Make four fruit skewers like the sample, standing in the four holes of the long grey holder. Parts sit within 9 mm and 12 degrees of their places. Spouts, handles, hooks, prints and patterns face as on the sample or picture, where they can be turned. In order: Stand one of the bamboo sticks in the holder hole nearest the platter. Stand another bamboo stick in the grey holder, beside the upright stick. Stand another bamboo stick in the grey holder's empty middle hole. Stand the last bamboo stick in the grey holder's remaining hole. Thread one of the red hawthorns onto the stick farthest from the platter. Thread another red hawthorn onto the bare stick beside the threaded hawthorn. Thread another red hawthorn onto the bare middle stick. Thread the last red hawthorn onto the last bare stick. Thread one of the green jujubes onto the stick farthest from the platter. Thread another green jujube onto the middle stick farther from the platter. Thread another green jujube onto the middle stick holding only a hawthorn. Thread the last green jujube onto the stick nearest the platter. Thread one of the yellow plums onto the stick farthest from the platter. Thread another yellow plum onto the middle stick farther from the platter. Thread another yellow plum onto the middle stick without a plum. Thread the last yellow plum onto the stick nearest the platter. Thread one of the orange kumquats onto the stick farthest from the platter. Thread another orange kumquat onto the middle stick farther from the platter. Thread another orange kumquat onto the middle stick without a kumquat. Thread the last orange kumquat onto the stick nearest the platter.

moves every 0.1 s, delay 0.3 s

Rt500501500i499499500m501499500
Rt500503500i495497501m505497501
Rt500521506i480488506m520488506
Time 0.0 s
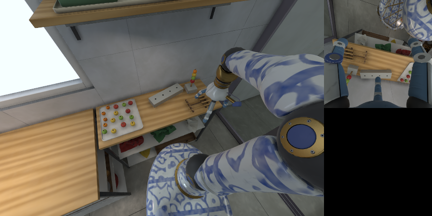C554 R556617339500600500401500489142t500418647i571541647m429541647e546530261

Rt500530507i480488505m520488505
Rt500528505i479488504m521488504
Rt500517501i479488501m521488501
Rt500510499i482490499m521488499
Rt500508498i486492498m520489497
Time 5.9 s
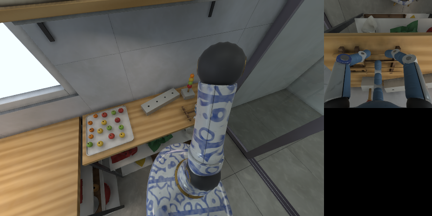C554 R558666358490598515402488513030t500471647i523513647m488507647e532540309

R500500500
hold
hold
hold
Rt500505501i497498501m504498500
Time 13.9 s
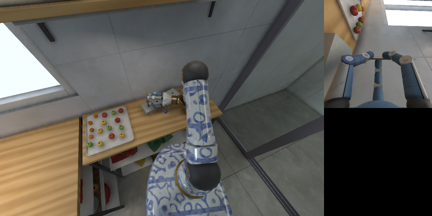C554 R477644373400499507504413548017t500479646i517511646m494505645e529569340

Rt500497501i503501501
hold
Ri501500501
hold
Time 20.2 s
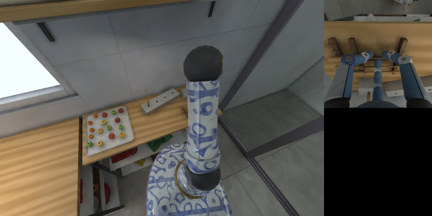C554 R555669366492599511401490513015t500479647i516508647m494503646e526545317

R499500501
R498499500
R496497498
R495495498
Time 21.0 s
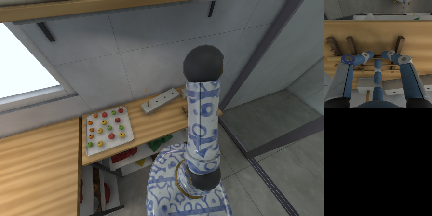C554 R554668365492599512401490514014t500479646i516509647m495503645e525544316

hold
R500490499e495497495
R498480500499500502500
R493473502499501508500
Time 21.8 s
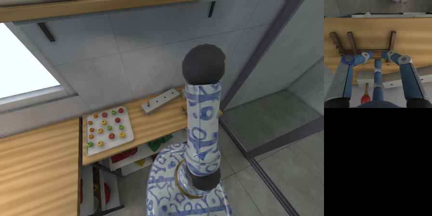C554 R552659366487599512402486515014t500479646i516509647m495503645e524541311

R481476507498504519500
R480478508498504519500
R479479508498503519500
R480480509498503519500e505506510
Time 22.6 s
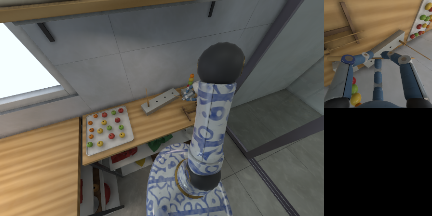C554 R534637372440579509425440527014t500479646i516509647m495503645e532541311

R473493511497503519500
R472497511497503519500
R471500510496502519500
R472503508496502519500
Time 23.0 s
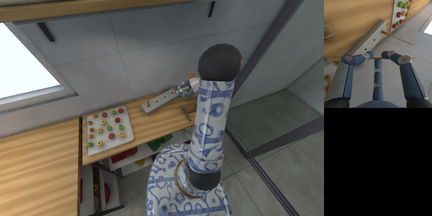C554 R522631376421560510445423533014t500479646i516509647m495503645e534544316

R472505508496503518500
R473506506495503518500e499519519
R473506505495503518500e498521520
R474506504496503518500
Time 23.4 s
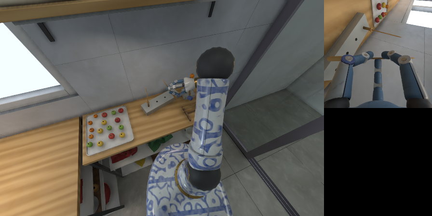C554 R510630380408537510470413540014t500479646i516509647m495503645e536550324

R476506503497503516500
R481504503498502512500
R487502502499501509500
R494501500
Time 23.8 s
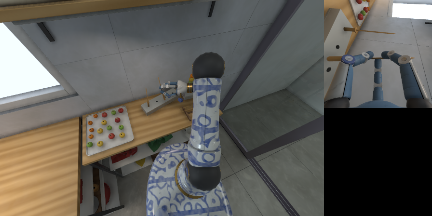C554 R497631383401512513495412547014t500479646i516509647m495503645e535558332

R498501500500501501500
hold
hold
R500502500500500501500
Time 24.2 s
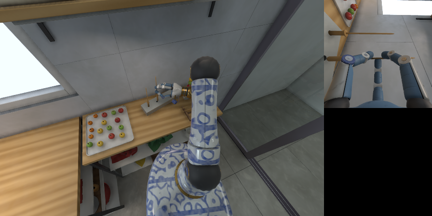C554 R491632383401499514508413549014t500479646i516509647m495503645e535563335

R499504501501500503500e506506504
R499505502e509506504
R500504501e508504502
R500504500
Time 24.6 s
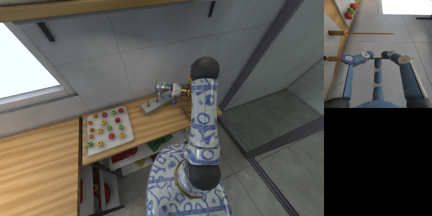C554 R491633384401498515509413549014t500479646i516509647m495503645e535564336

R499506500
R499507500
R500508500
R500510500
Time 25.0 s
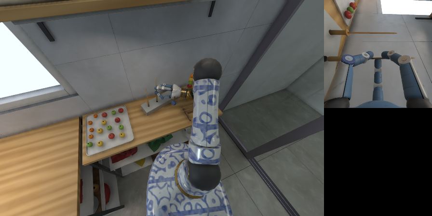C554 R491634384401496515511413548014t500479646i516509647m495503645e538566337

R500513500
R500513500
R500512500
R500509500
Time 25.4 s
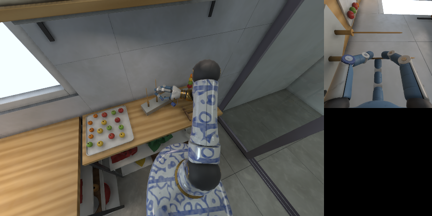C554 R491638384401496515511413548014t500479646i516509647m495503645e539568339

R501506500
R501503499
hold
Rt500499501i501502500m500499501
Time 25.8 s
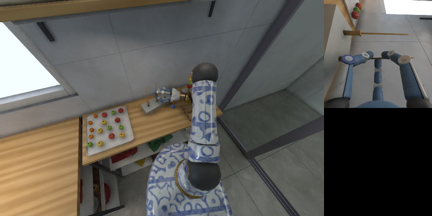C554 R491643384401496515511413548014t500479646i516509647m495503645e539572341

Ri501502499m500498501
Rt500494500i503503499m497500500
Rt500496499m496501500
Rt500496499i503502500m497502500
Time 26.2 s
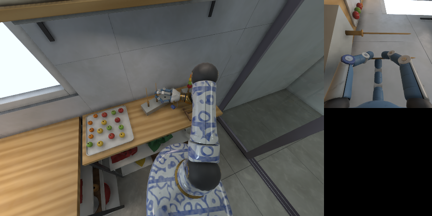C554 R491644384401496515511413548015t500479646i517509647m494504645e539573342

Rt500496500i505502501m497503500
Rt500497500m498502500
Ri502501500
hold
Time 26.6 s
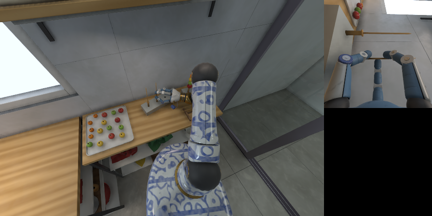C554 R491644384401496515511413548023t500474646i519512646m491505646e539573342

hold
hold
hold
hold
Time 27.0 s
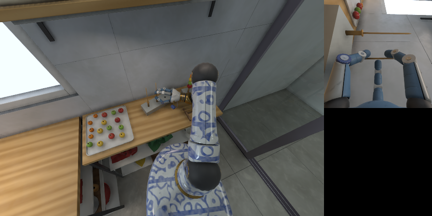C554 R491644384401496515511413548029t500471646i523513646m489507646e539573342

hold
hold
R509500499
R519501497e515500499
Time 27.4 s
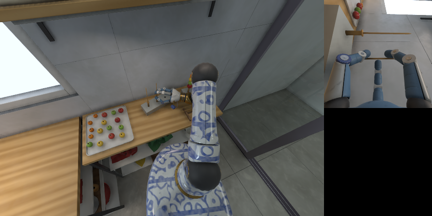C554 R491644384401496515511413548029t500471646i523513646m489507646e539573342

R530501495501499494500e521493494
R538500493501497488500
R541497491501496484500
R539495491502495483500
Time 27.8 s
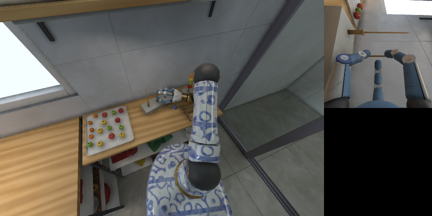C554 R495644383401496515511413548029t500471646i523513646m489507646e542573341

R536493492502495483500
R534492492502495482500
R531491492502496482500
R528489492502496482500
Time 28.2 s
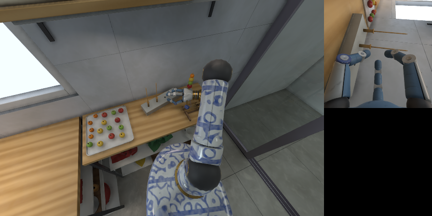C554 R512644380402517510490412546029t500471646i523513646m489507646e547566336

R525489493502495482500
R523489494501495482500e488483485
R521489494501496482500e487483485
R519490495502496482500e488484484
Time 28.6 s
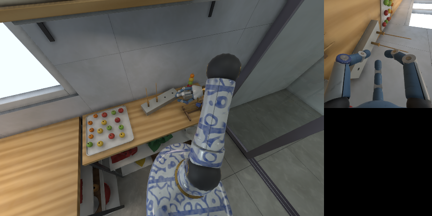C554 R526641376409541506464416542029t500471646i523513646m489507646e547556329

R517491495502495482500
R515492496502496482500
R513494497502496482500
R511496497502496483500
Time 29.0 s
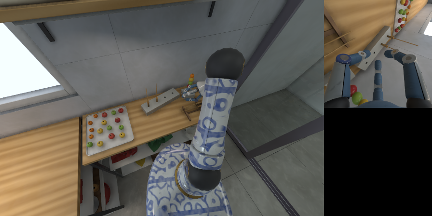C554 R536638374423564502441428537029t500471646i523513646m489507646e542549322

R510499498501496482500
R509503499501496482500
R508507501502496482500
R507511502502496483500
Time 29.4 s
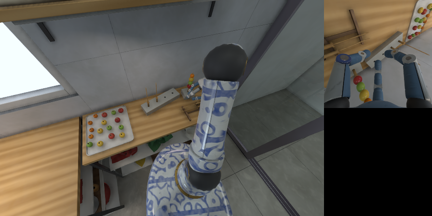C554 R543635372443582500422445530029t500471646i523513646m489507646e537543315

R508516503502497482500
R508522505502497482500e482502502
R508528506502496483500e481506508
R508532506502496484500
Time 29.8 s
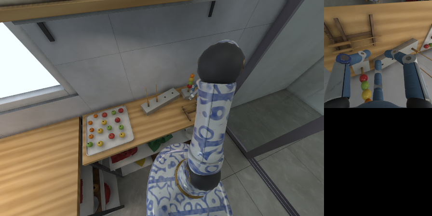C554 R547639372466594499409467524029t500471646i523513646m489507646e532541311

R507528504502498488500
R504521503501499493500
R502512501
R501504501501500498500
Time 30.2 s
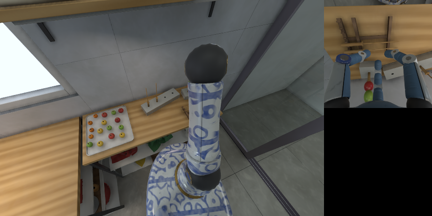C554 R551651375490600501402490517029t500471646i523513646m489507646e525543314

hold
R500499500500500500500
hold
hold
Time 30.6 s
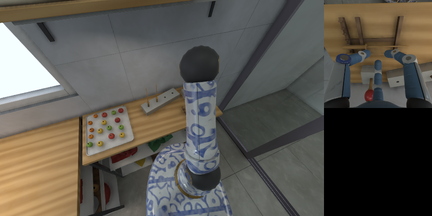C554 R553657376497600503401497516029t500471646i523513646m489507646e523545316

R499508496
R498516494
R498522494500499500500
R499523496
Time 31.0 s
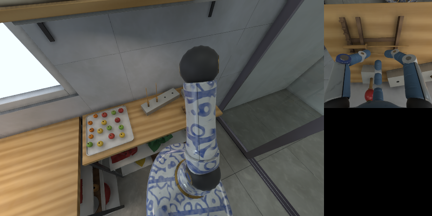C554 R553656376497600503401497516029t500471646i523513646m489507646e523545316

R499520498
R499514499
R500506500
hold
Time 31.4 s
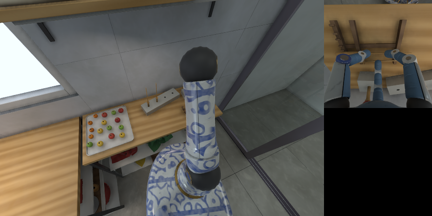C554 R552665373497600502401497516029t500471646i523513646m489507646e523547319

R500500500
hold
Rt500504501i497498501m503498500
hold
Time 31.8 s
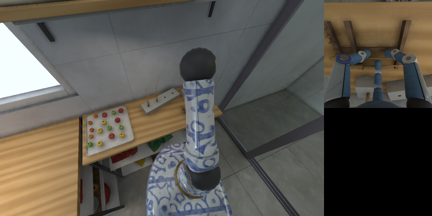C554 R552669373497600503401497516029t500471646i523513646m489507646e524549321

Rt500505500i497498500m503498500
Rt500505499i496498499m504498499
Rm503498499
Rt500502500
Ri498499500m502498499
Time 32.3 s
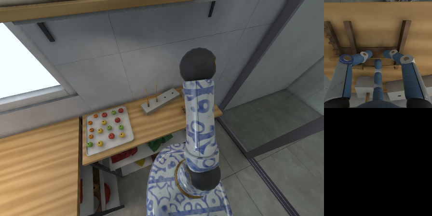C554 R552669373497600503401497516021t500476647i520511647m492505646e524549321

Ri497499500m503498499
Rt500501500i496499500m504498499
Rt500502500i496499500
Rm504498498
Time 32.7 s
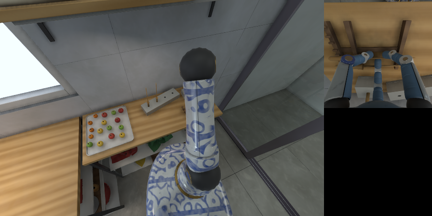C554 R552669373497600503401497516017t500479647i518510647m493504646e524549321

Rt500502500i496499499m505498498
Rt500502499i497500498m506498496
Ri499501499m505498497
R500500501t500501498i500502499
hold
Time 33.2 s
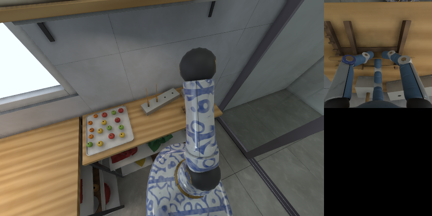C554 R552669373497600503401497516015t500480647i516509648m494503646e524549321

hold
hold
R498498499t500499502i498499500m500499500
R496497499i497499500m500498499
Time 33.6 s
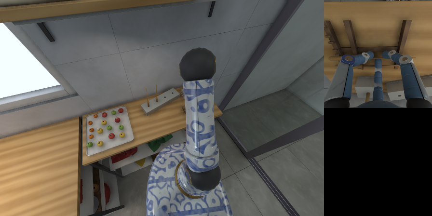C554 R552669373497600503401497516015t500480646i518510647m495504646e524549322

R495495498t500500502i496499500e494498496
R495494498t500501501i496500500m502498498
Rt500502499i497501499m504498497
Rt500502498m506499497
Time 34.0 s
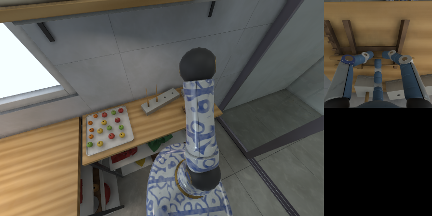C554 R551668373497600503401497516016t500479647i517509647m493503646e523549321

hold
R500499500
hold
hold
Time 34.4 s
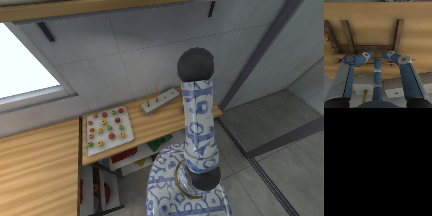C554 R550667373497600503401497516014t500480647i516509647m494503645e522548320

R499492500500501501500
R497484502500501503500
R490481506500503508500
R484481510500506513500
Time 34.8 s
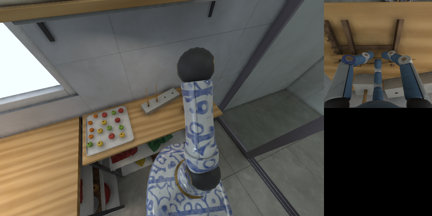C554 R550667373497600503401497516015t500480646i516509647m494504645e522548320

R480480512500507516500
R479480513500507518500
R479480513501508519500
R478479513501508519500
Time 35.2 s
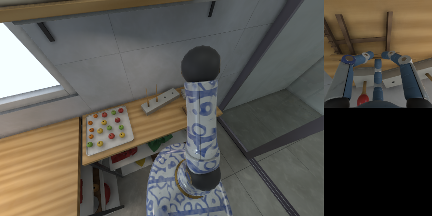C554 R545659375486599503403486521015t500480646i516509647m494504645e525545317

R478479513500507518500
R478480514500507518500
R479481513501507519500e507503505
R479481513501507519500
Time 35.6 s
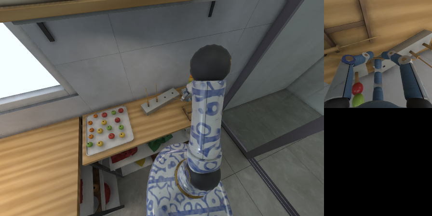C554 R535650381461592506413461531015t500480646i516509647m494504645e530545317

R479482513500506519500
R480483512500506519500
R481484511500505519500
R482486509500504519500
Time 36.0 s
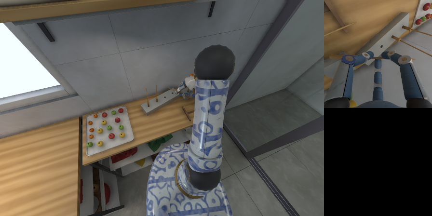C554 R525641387439579512430440540015t500480646i516509647m494504645e533546319

R484490508500504519500
R486492507500503519500
R488496505500502519500
R490499503500501520500
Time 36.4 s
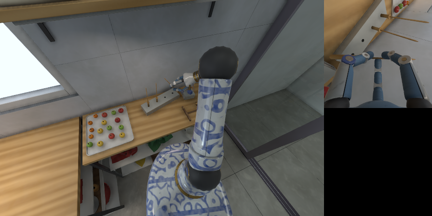C554 R516634392421559516453424545015t500480646i516509647m494504645e537548322

R491502501500501520500
R492504500500502519500
R492505499500503518500
R493505499500503517500
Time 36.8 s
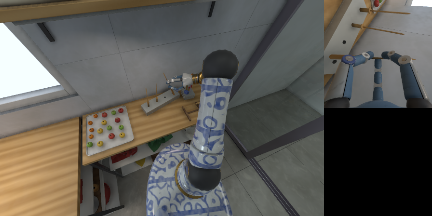C554 R510631394408535519477415547015t500480646i516509647m494504645e542554327

R495505499500502514500
R497504499499502509500e502512508
hold
R499500500500500502500
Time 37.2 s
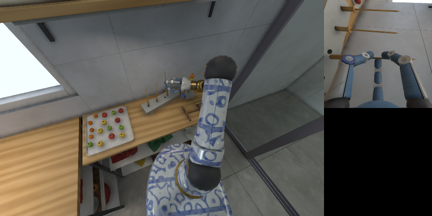C554 R506632394403509523503412547015t500480646i516509647m494504645e547562333

hold
R500500500500500500500
hold
R500502500501500500500
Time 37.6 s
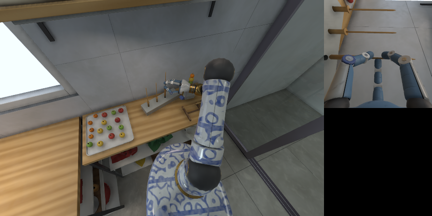C554 R505632394403500524512413548015t500480646i516509647m494504645e548565336

R501504501
R501505501501500500500
R500506500
R500507500
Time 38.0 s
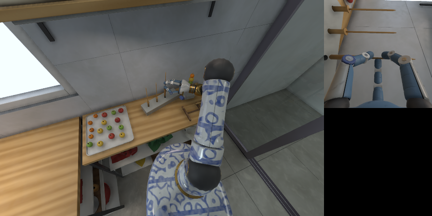C554 R505633394403500524512413547015t500480646i516509647m494504645e548565336

R500508500
R500510500
R500512500
R500513500
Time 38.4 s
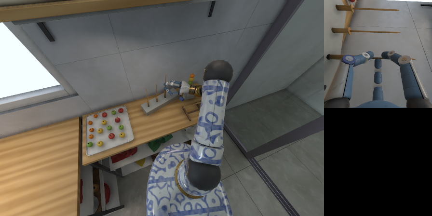C554 R506636394403500524512412547015t500480646i516509647m494504645e548567337

R500512499
R500509500
R500506500
hold
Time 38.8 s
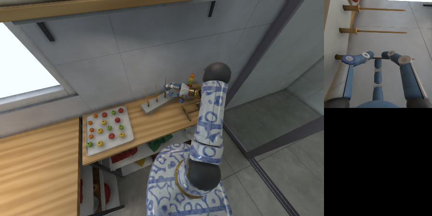C554 R506641394403500524512412547015t500480646i516509647m494504645e549571339

hold
hold
Rt500496499i503502499m497502500
hold
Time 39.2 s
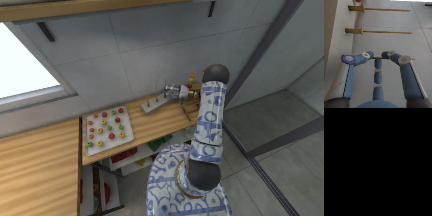C554 R506644394403500524512412547015t500480646i516509647m494504645e549573340

Rt500496499m497502500
Rt500494500i504502500m497502500
Rt500496501i505503501m497502501
Ri504502501
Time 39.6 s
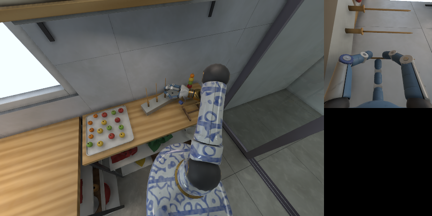C554 R506644394403500524512412547020t500476646i518511646m492505645e549573340

hold
hold
hold
R508500498
R518500495500500499500m500500501
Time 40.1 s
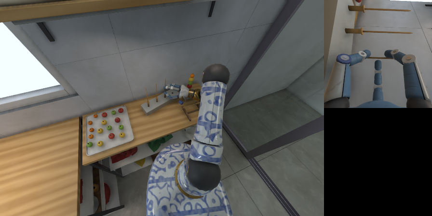C554 R506644394403500524512412547029t500472646i523513647m489507646e549573340

R528499491500499495500
R532497488501498490500
R529496488501497486500
R524496490501497484500e493480489
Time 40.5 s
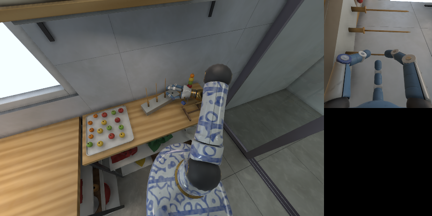C554 R511644392403501524510412547029t500472646i523513647m488507647e551573340

R518496491501497483500
R515495492501496482500
R514494492501496482500
R513494493501496482500
